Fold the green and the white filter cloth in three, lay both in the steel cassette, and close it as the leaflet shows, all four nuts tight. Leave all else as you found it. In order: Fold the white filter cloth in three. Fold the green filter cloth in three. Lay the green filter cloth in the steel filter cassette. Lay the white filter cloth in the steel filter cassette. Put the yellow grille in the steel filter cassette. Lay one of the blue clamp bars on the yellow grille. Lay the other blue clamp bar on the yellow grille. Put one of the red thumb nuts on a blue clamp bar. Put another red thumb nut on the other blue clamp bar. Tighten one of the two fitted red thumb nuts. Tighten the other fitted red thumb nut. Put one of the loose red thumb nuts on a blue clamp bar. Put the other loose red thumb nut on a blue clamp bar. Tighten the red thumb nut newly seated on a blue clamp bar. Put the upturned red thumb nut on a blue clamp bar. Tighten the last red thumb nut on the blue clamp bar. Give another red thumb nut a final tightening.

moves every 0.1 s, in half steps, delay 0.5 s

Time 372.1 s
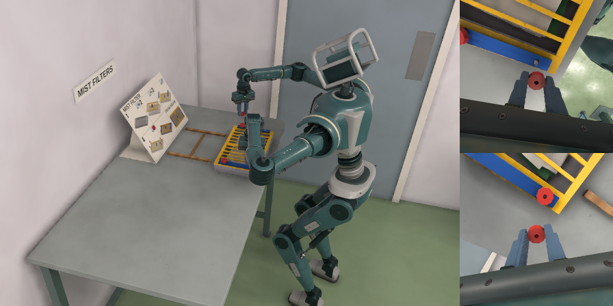C534 R522770723500600500416500445026e591720752 L527772622500600500600500491025e532725547

R547500458501414498500
R546502459501416498500
R540510465501430498500
R529516474501448498500
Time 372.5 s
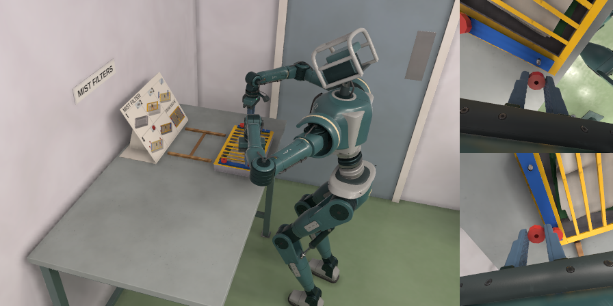C534 R532770714499600500465500406026e595720755 L527772621500600500600500498025e532725547

R515514487498472499500
R504506495498490499500
hold
hold
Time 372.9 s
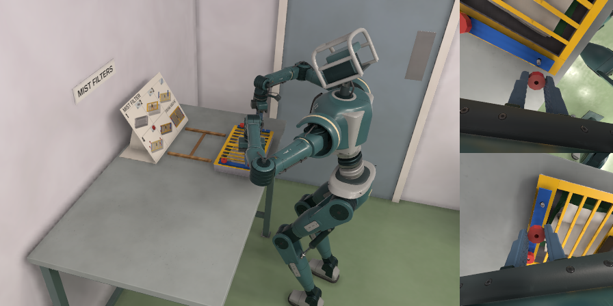C534 R542770705500600500526500403026e597721757 L527772621500600500600500498025e532725547

R500500500
R504502502 L500502504
R509504504 L499502506
R511504505 L500504509
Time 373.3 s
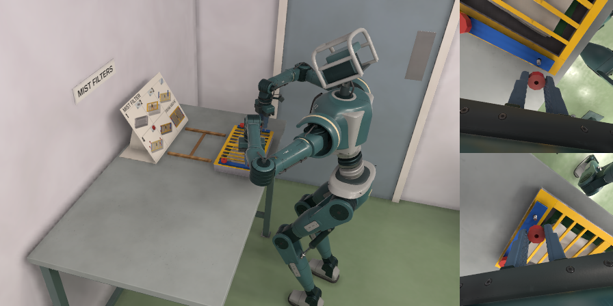C534 R546773701500600500549500413026e597722757 L527772621500600500600500498025e532725547

R511504505 L500504511
R509504504 L500504511
R511504505 L500504509
R509504504 L500504509
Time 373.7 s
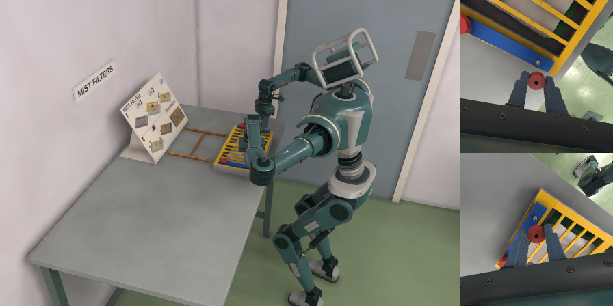C534 R547773701500600500549500413026e597722757 L527773622500600500600500498025e532725547

R505506502 L499506506
R502510501 L499510502
R502512501 L501512498
R500512500 L501512498
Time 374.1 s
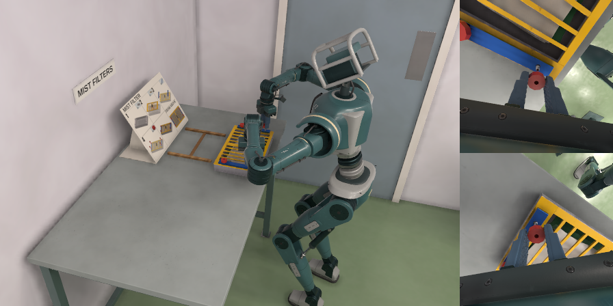C534 R549774702500600500548500413026e599723759 L527773624500600500600500498025e530725549

R500512500 L501518498
R498500499 L500500500
hold
hold
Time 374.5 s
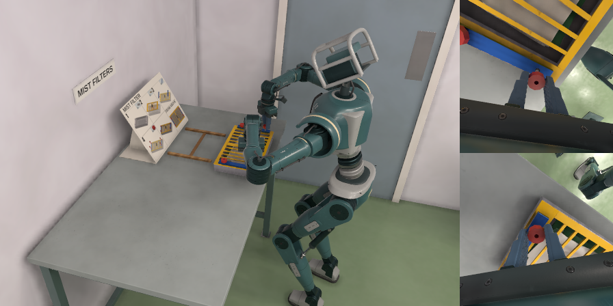C534 R550775703500600500548500413026e600724759 L527775625500600500600500498025e529726550

hold
hold
hold
L501502498
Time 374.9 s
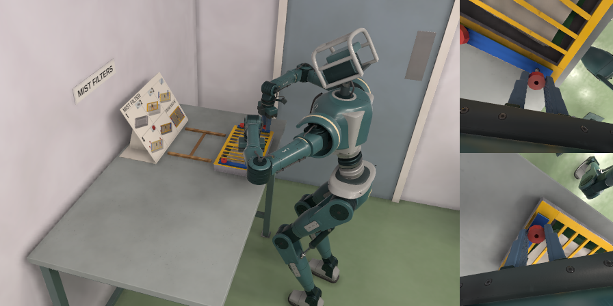C534 R550776703500600500548500413026e600724760 L527774625500600500600500498025e529726550

hold
L501504498
L500506500
hold
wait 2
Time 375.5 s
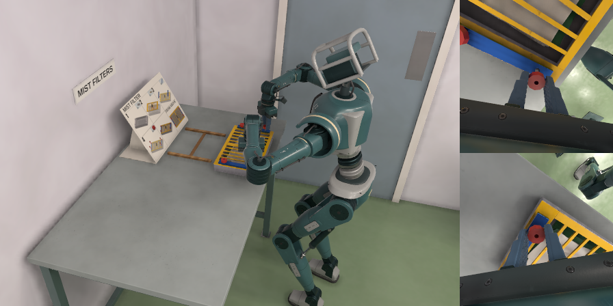C534 R550776703500600500548500413026e600724759 L527775625500600500600500498025e529726550

hold
L502504501
L501504498
hold
L499506497
R500500500
L498506499
L497504501
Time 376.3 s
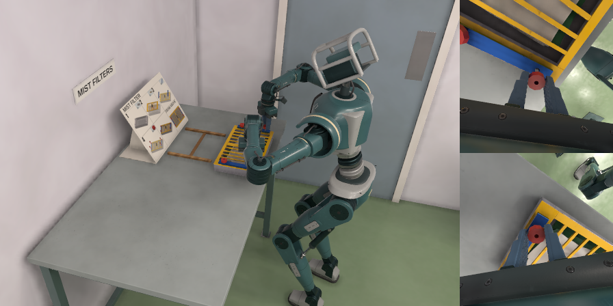C534 R550776703500600500548500413026e600724759 L527775625499600500600501498025e529726550

hold
L497506501
L499506502
L500506504
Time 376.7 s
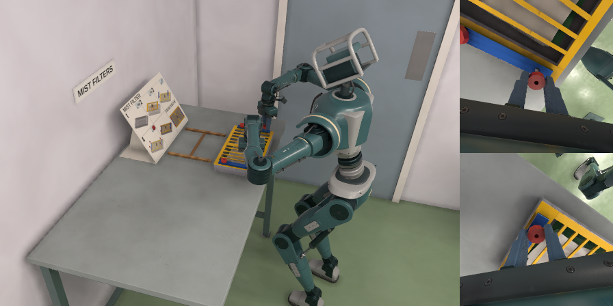C534 R550776703500600500548500413026e600724759 L527775625500600501600500498025e530726550

L501504503
L504504502
hold
L505506498
L504506495
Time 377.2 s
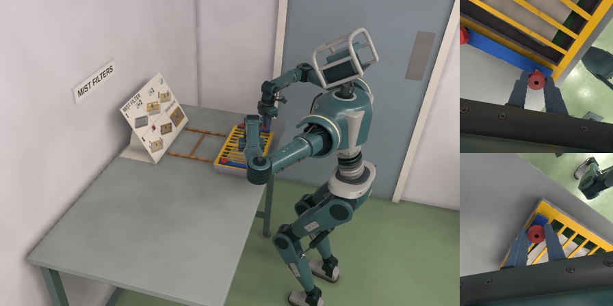C534 R550776703500600500548500413026e600724760 L527775625500600500600500498025e529726550

L502504495
L502506495
L501506494
L498506495
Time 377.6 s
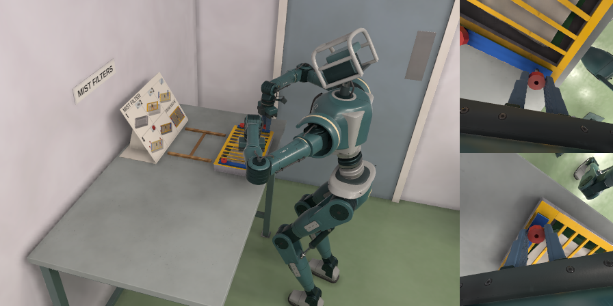C534 R550776703500600500548500413026e600724760 L527775625499600500600501498025e529726550

L495506496
L495506498
L494504499
L493506501
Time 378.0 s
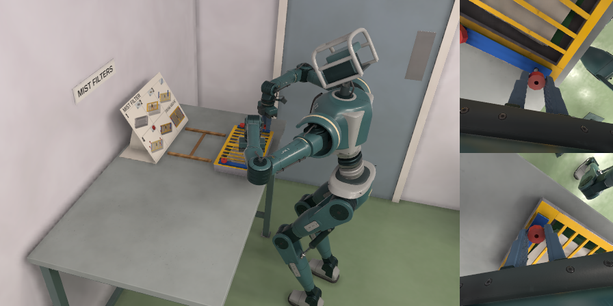C534 R550776703500600500548500413026e600724760 L527775625499600501600501498025e530726549

L499502502
hold
L502502501
L502506501
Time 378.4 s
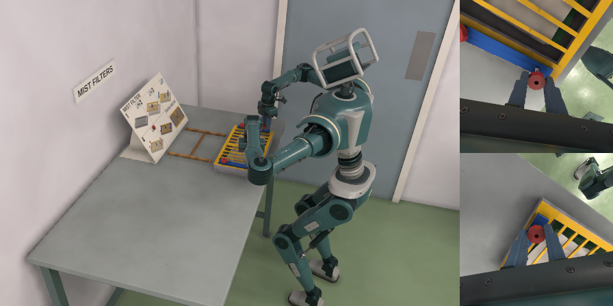C534 R550776703500600500548500413026e600724760 L527775624500600500600500498025e530726549

L502506501
L500508500
hold
hold
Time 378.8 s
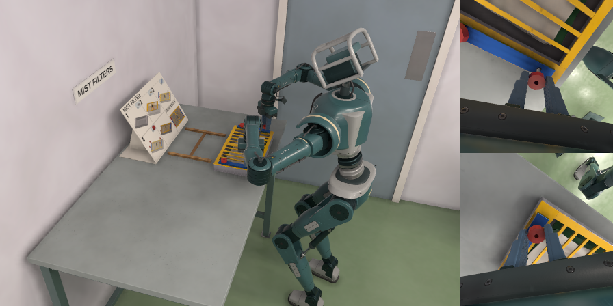C534 R550776703500600500548500413026e600724759 L526775624500600500600500498025e530726549

hold
L500506500
L501506498
L500504500
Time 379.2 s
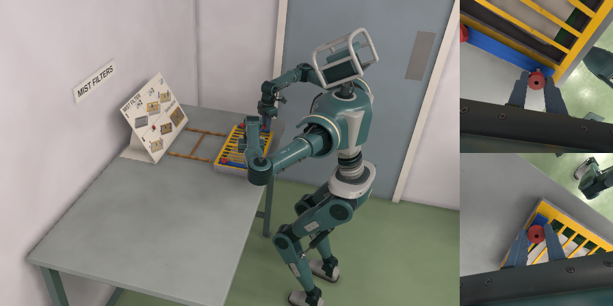C534 R550776703500600500548500413026e600724760 L526776624499600500600501498025e530726549

hold
L501506498
hold
L498506499
L497506501
L499504502
hold
L501506503
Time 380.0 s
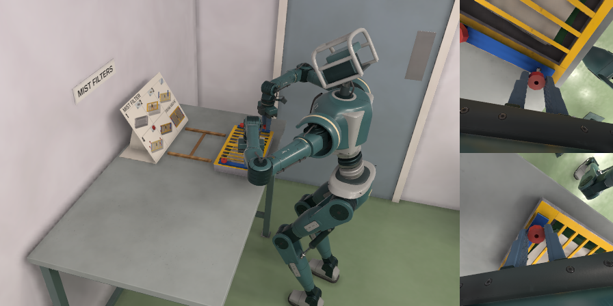C534 R550776703500600500548500413026e600724760 L526776624500600500600500498025e530726549

hold
L504506502
hold
L504504500
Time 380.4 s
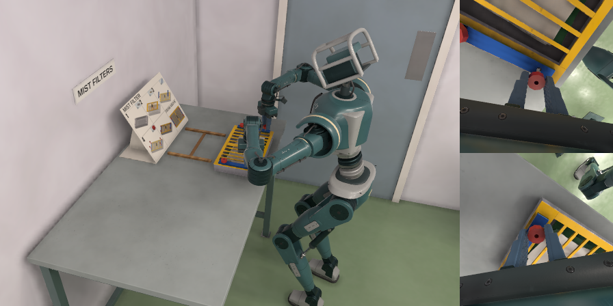C534 R550776703500600500548500413026e600724760 L526776624500600500600500498025e530726549

L503504497
hold
L501506498
L500506496
L497506497
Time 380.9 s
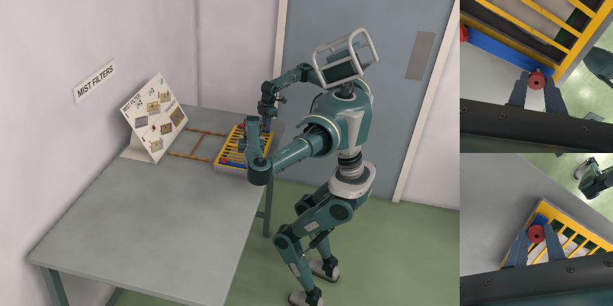C534 R550776703500600500548500413026e600724760 L526776624499600500600501498025e530726549

L495506496
L495506498
L495506498
L494506499
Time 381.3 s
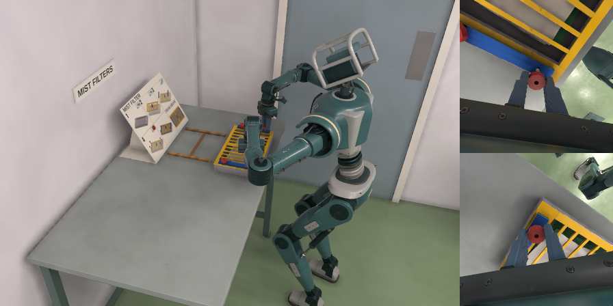C534 R550776703500600500548500413026e600724760 L527776624499600500600501498025e530726549

L493506501
L496506505
hold
L500506504
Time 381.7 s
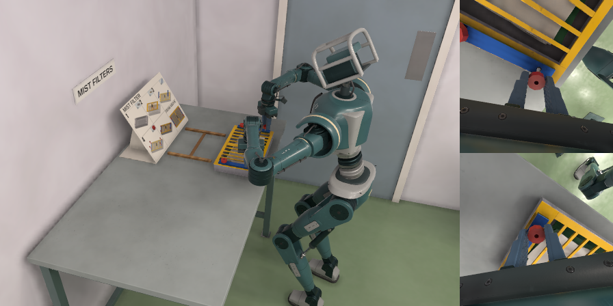C534 R550776703500600500548500413026e600724760 L526776624500600501600500498025e530726548

L505504504
L507506505
L508506506
L511504505
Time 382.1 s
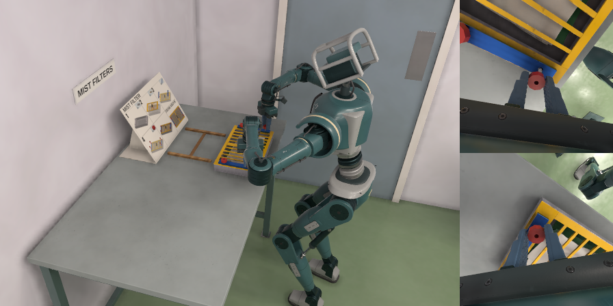C534 R550776703500600500548500413026e600724759 L526776624500600500600500498025e530726549

hold
L505506502
L503504499501500498500
L501506498
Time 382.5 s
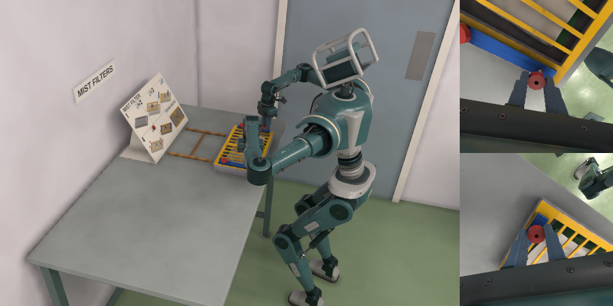C534 R550776703500600500548500413026e600724759 L526776624499600500600501499025e529727550

L499506497
hold
hold
L500506496498498499500
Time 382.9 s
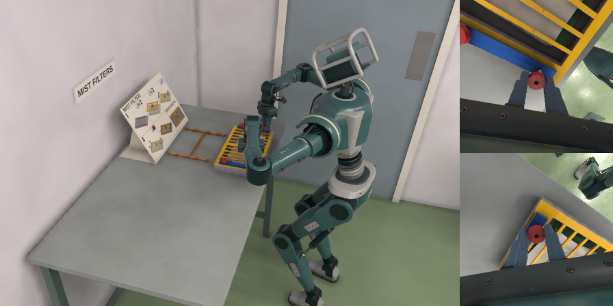C534 R550776703500600500548500413026e600724760 L526776624499600500600501498025e529727550

L502506496
hold
L502506495
L505506493
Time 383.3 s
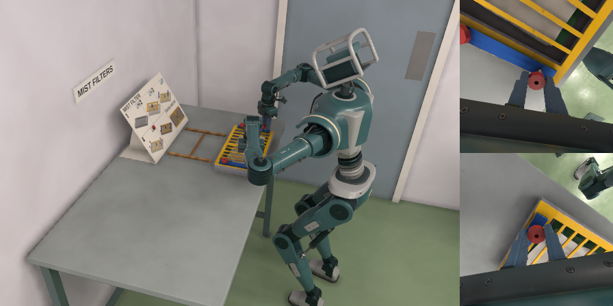C534 R550776703500600500548500413026e600724760 L526776624500600501600500498025e530726549

L503506493
L503506493
hold
L501506494
L498506495
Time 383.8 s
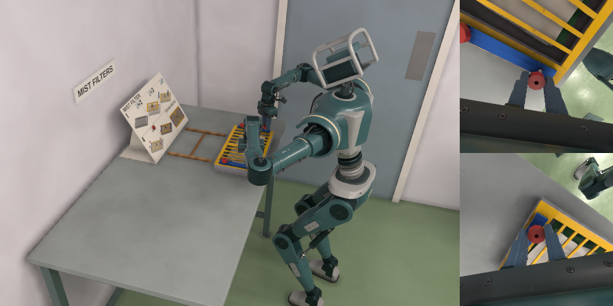C534 R550776703500600500548500413026e600724760 L526776624499600501600501499025e530726549

L496506494
hold
L493506495
L497502501
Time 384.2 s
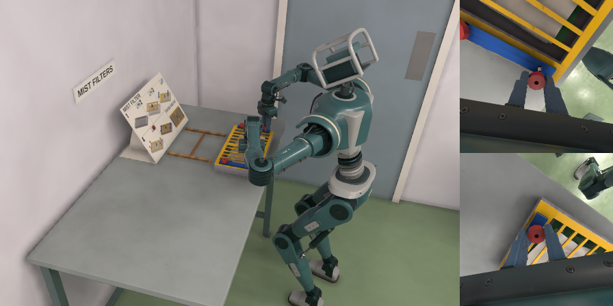C534 R550776703500600500548500413026e600724760 L527776624499600501600501499025e531726548

L501502503
L502504501
L501506498
hold
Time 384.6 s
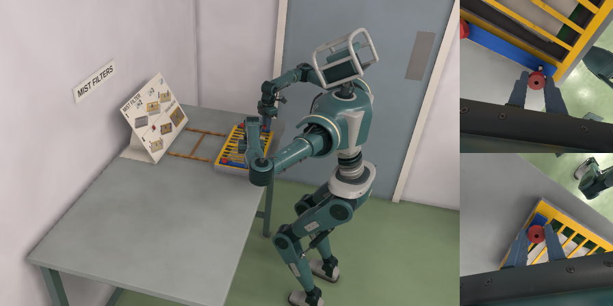C534 R550776703500600500548500413026e600724760 L526776623500600500600500499025e531726548

L500504500
L500506500
L500506500
L500508500
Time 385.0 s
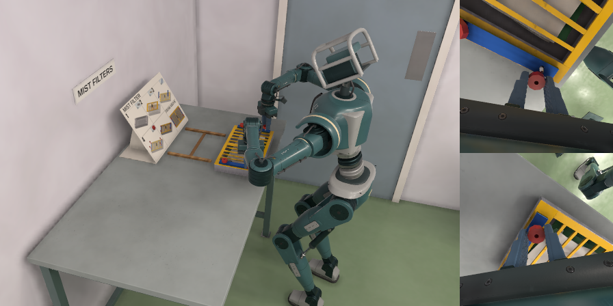C534 R550776703500600500548500413026e600724760 L526777623500600500600500499025e531727548

L500510500
L500508500
hold
L500506500
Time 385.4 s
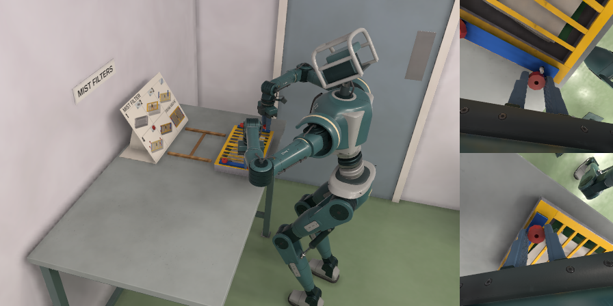C534 R550776703500600500548500413026e600724760 L526778623500600500600500499025e531727548

hold
L500500500
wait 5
R500502500
R500504500
R500508500
hold
hold
hold
R500506500
hold
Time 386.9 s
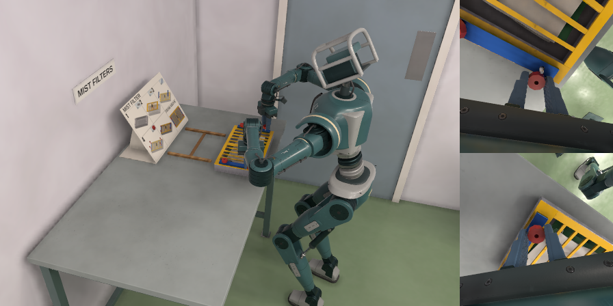C534 R550776703500600500548500413026e600724760 L526778623500600500600500499025e531727548

R501506498
hold
R497506501
hold
R499506502
R502506501
R503506503
hold
R504508500
R503506499
hold
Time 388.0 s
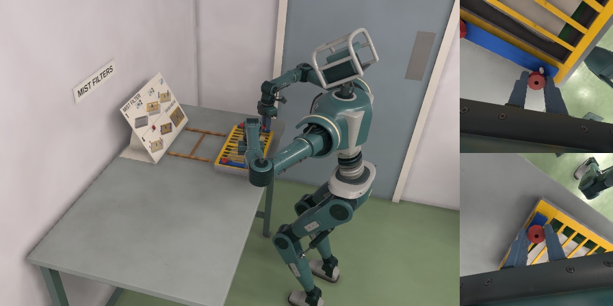C534 R550776703500600500549500413026e600724759 L526778623500600500600500499025e531727548

R502504501
hold
R502506501500500500500
R500504500
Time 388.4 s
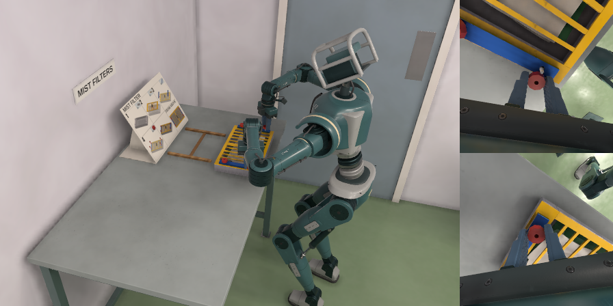C534 R550777703500600500548500412026e600724760 L526778623500600500600500499025e531727548

R500504500
R500504500500500500500
R500504500
R500506500
hold
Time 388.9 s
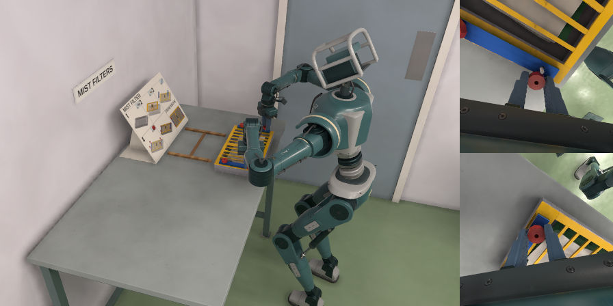C534 R550777703499600500548500413026e600725760 L526778623500600500600500499025e531727548

R500508500
R500508500500500500500
R500508500498500499500
R500506500
hold
R500500500500500500500
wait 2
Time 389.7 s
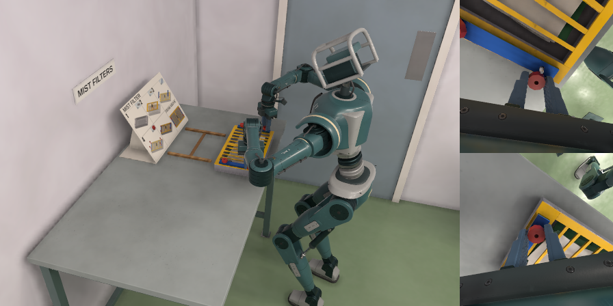C534 R550778703499600499548500413026e600725760 L526778623500600500600500499025e531727548

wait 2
R500500500500544500500 L500500500500546500500
R500500500500590500500 L500500500501592498500
R500500500500610500500 L500500500501614498500
R499500502500612500500 L500500500501614498500
R499500502499612502500 L500500500500616500500
R499500502499612502500 L500500500500616500500
R499500502499612502500 L500500500501614498500
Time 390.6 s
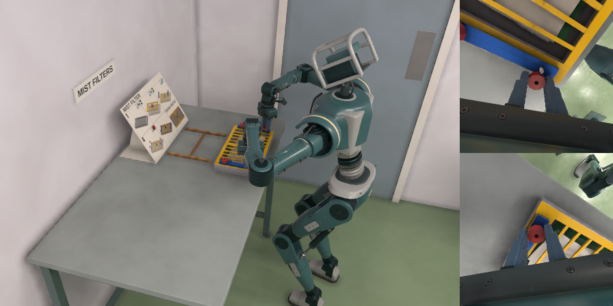C534 R550778703500600499538500408026e600725760 L526778623500600500599500488025e531727548

R499500502499612502500 L504500502499616497500e497492501
R499500502499612502500 L504500500499616497500
R499500502499612502500 L503500499499616497500
R498500499499612502500 L503502499501616498500
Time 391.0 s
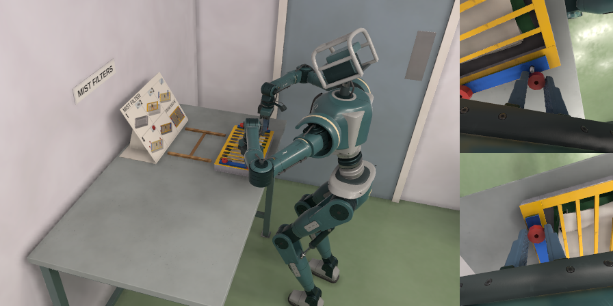C534 R550778703500600500460499408026e600726760 L526778623500600500558500419025e531727548

R499500502499612502500 L503502497499616497500
R499500502499612502500 L502500495498616499500
R499500502501612503500 L501500498498608499500
R501500503502612501500e503496503 L500500500500566500500
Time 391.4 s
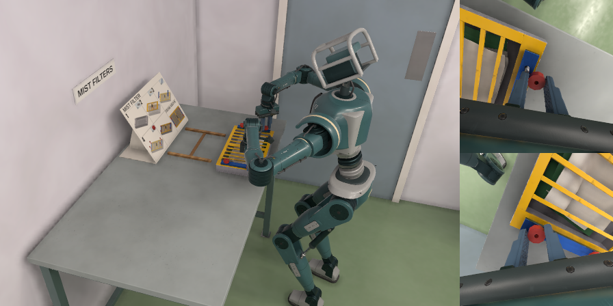C534 R550778703500600500406500465026e600727760 L526777623500600500479500402025e531726548

R501500503500612500500 L499500502500516500510
R501500503500612500500 L500500500502458501508
R501500503500612500500 L500500500500414500500
R500500500500612500500 L502500501499392502500
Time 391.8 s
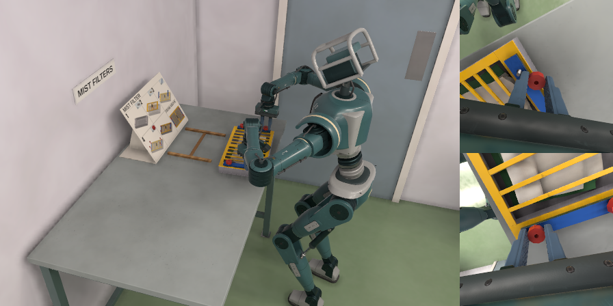C534 R550778703500600499410501544026e600728760 L526778623500600500413500450025e531727548

R500500500500612500500 L501500503499386502500e497494501
R501500498500612500500 L500500504501384503500
R501500498500610500500 L499500506502384501500
R501500498500612500500 L500500500500384500500
